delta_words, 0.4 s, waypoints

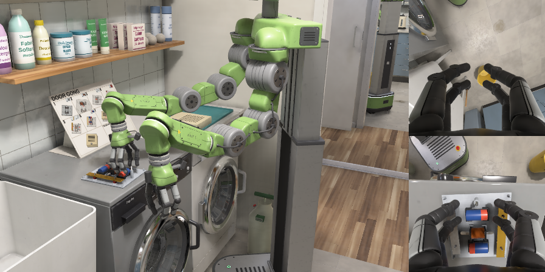R -300 672 1518, 16 98 -8, -40 -1 -91, 63, tips 18 -39 147, 18 40 146, -18 39 147, -18 -40 146. L -118 624 1091, 5 100 -6, 63 -8 -77, 24, tips 18 20 147, 18 -20 147, -18 -20 146, -18 20 146. Base. Camera 1573, 0 34 94, 100 0 0

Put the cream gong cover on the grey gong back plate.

R right 1 up 20 away 1 tipnear 1 open 1t500501500i500500500m500500500r500501500 L away 1 tipaway 0 close 1t500500500i500500500m500500500r500500500 B500500500
